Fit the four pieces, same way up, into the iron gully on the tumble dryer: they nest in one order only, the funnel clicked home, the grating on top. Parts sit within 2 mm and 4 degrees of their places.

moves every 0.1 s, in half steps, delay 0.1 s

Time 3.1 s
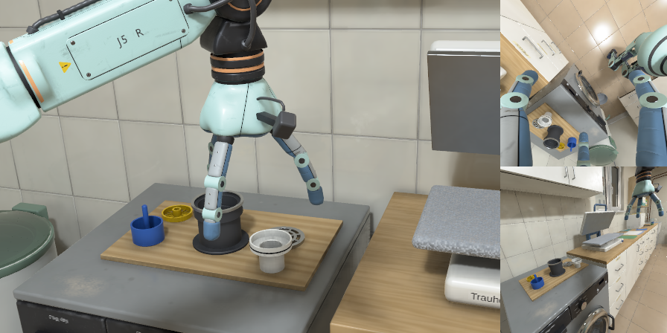C522 R490581427501600500400501497142t500418647i571541647m429541647e417553396

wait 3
R500502500e493486498
Re491476497
Re489470497
Re489468497
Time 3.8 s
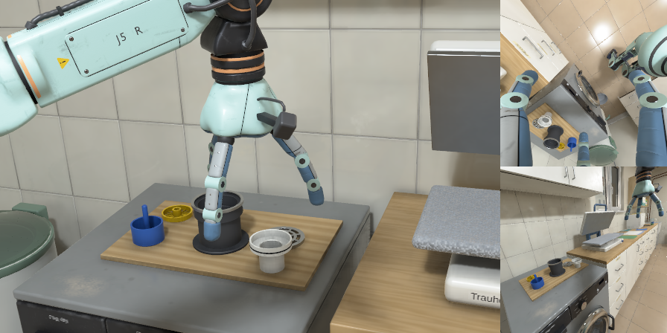C522 R490581427501600500400501497142t500418647i571541647m429541647e416551396

Re488466496
Re489464497
Re487460498
Re487456498
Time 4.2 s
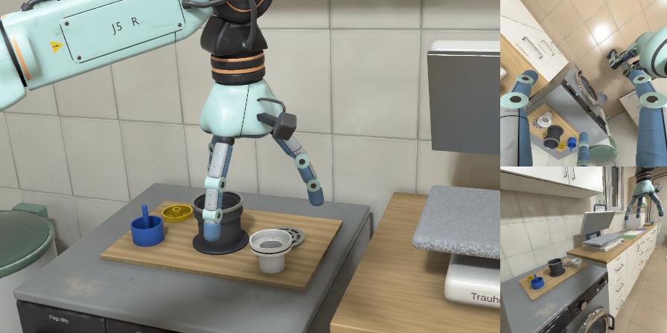C522 R490581427500600500400500497142t500418647i571541647m429541647e413543395

Re489454497
Re489454497
R499502498e491452499
Re491454499
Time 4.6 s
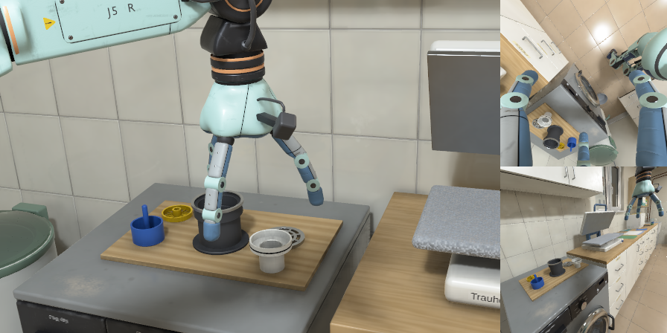C522 R490581427501600500400501497142t500418647i571541647m429541647e411533395

R498500501e494454500
Re496454499
Re496452501
Re498450501
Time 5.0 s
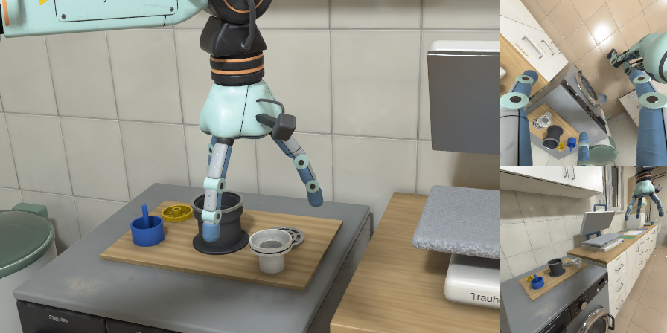C522 R490581427500600500400500497142t500418647i571541647m429541647e410523395

R500500500e500452500
R500498500e500456500
Re500464500
Re502472499
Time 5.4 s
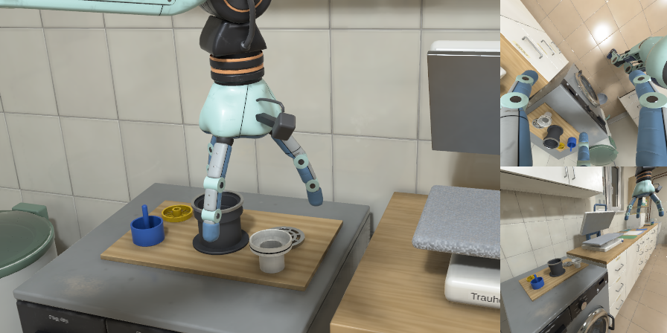C522 R490581427500600500400500497142t500418647i571541647m429541647e410513395

Re502478499
R498498501
R498498501e500490500
hold
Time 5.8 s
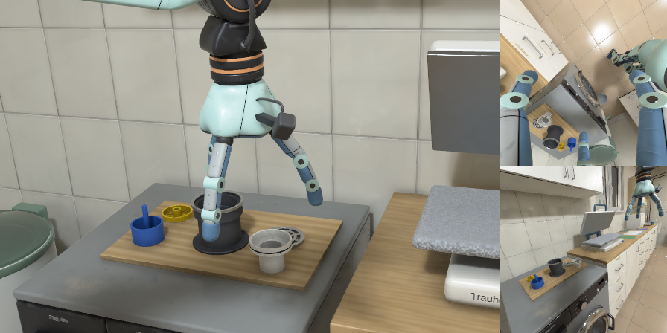C522 R490581428501600500400501497142t500418647i571541647m429541647e410508395

hold
hold
hold
hold
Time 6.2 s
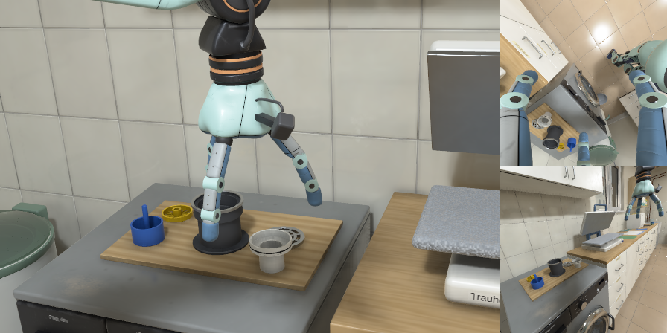C522 R490581428501600500400501497142t500418647i571541647m429541647e410508395

hold
B506498494
B517495483
B529491470
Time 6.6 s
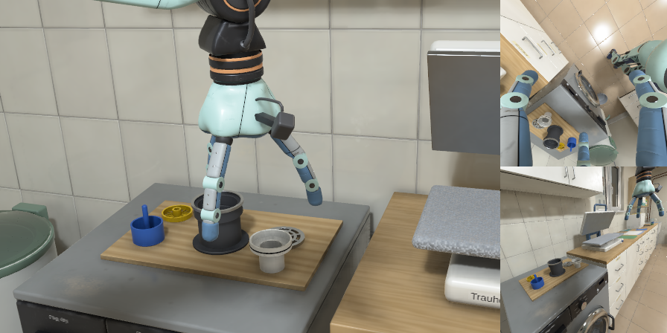C522 R490581427501600500400501498142t500418647i571541647m429541647e410508395

B540487458
B549484449
B555481443
B558479439
